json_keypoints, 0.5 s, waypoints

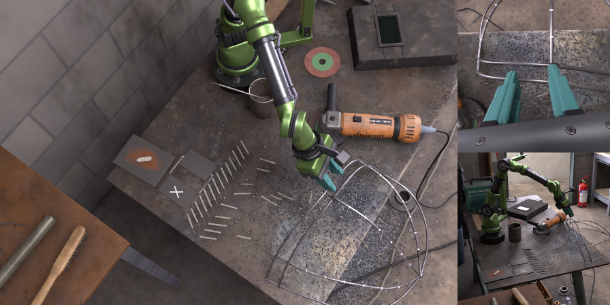R 479 156 204, 32 40 -86, 81 -59 4, 36. Camera 815 -46 1249, -40 -3 -92, 16 98 -10
{"arm": {"points": [439.9, 108.9, 307.6, 456.2, 172.7, 203.5, 501.3, 140.0, 205.4]}}

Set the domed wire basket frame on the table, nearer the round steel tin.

{"arm": {"points": [505.2, 154.8, 281.9, 550.7, 233.2, 198.4, 588.0, 191.8, 198.5]}}
